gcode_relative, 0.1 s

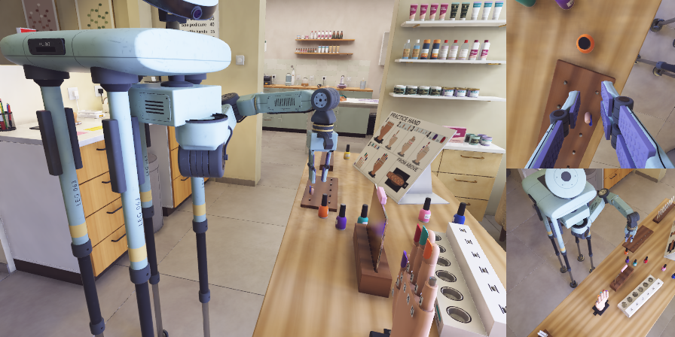R 470 294 114, 0 0 -100, -88 -47 0, 26. Base. Camera 655 -613 451, -40 86 -33, 90 43 2

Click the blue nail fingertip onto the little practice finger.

G91 G1 X-8.4 Y18.8 Z-8.5
